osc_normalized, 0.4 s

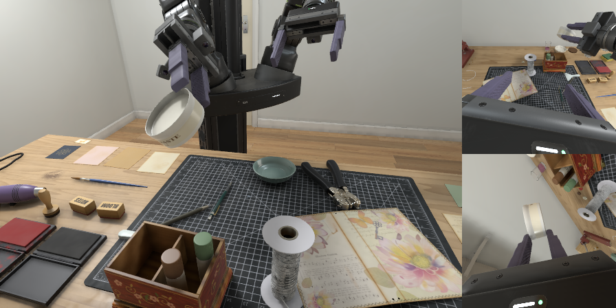R 613 -443 297, 89 -36 -29, 0 63 -78, 33. L 528 -157 304, 53 -69 -50, -83 -54 -14, 110. Camera 967 -577 400, -77 42 -48, 50 87 -4

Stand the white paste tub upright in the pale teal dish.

[-0.108, 0.177, -0.062, -0.396, 0.052, 0.387, 0.51, 0.084, -0.272, 0.052, -0.058, 0.238, 0.208, -1.00]
